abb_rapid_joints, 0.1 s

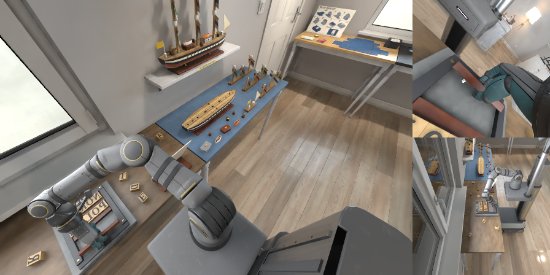R joints 0 70 63 81 -31 84 -116, 336 284 34, 3 -2 -100, -100 3 -3, 10, tips 12 28 104, 18 50 105, 4 51 104. Torso joints 487. Base. Head -48 50. Camera -9 102 696, 43 -49 -76, -75 -67 0
MoveAbsJ [0.4,70.2,63.3,80.5,-30.9,83.5,-115.8], vmax, fine, tool0;
g_MoveTo 9.9;
Set_thumb [12.2,28.1,104.1];
Set_index [17.8,49.8,104.8];
Set_middle [3.7,51.5,104.2];
Set_torso [487.4];
Set_base [0.0,0.0,0.0];
Set_head [-48.3,49.5];

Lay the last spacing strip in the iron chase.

MoveAbsJ [0.0,70.3,63.1,80.1,-31.0,83.8,-115.5], vmax, fine, tool0;
g_MoveTo 15.5;
Set_thumb [11.9,25.5,104.5];
Set_index [17.7,52.6,105.0];
Set_middle [3.7,53.7,104.2];
Set_base [0.0,-0.1,0.0];
Set_head [-48.2,49.5];
